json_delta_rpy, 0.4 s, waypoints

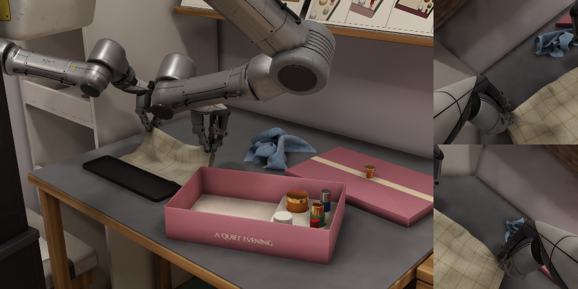R 469 -104 73, 0 -1 -100, 99 -17 0, 0, tips 18 45 133, 25 59 135, 6 56 133, -11 47 60. L 508 112 73, 0 0 -100, -99 17 0, 0, tips 18 -44 133, 25 -59 135, 6 -57 134, -11 -46 60. Base. Camera -595 -851 595, 77 52 -37, 55 -83 -3

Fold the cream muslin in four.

{"right": {"position": {"x": 54.3, "y": -9.6, "z": -43.9}, "rotation": {"roll": 0.3, "pitch": -0.3, "yaw": 0.0}, "thumb": {"thumb_x": 0.0, "thumb_y": 6.2, "thumb_z": -2.1}, "index": {"index_x": -1.1, "index_y": -4.7, "index_z": -1.6}, "middle": {"middle_x": 0.0, "middle_y": -2.0, "middle_z": -0.9}, "ring": {"ring_x": 0.0, "ring_y": 0.1, "ring_z": 0.0}}, "left": {"position": {"x": 54.9, "y": -9.5, "z": -43.8}, "rotation": {"roll": -0.3, "pitch": -0.5, "yaw": 0.0}, "thumb": {"thumb_x": 0.0, "thumb_y": -7.8, "thumb_z": -2.5}, "index": {"index_x": -0.5, "index_y": 3.4, "index_z": -1.2}, "middle": {"middle_x": -0.2, "middle_y": 3.8, "middle_z": -1.9}}, "base": {"forward": -0.1, "left": 0.0, "turn_left": 0.0}}
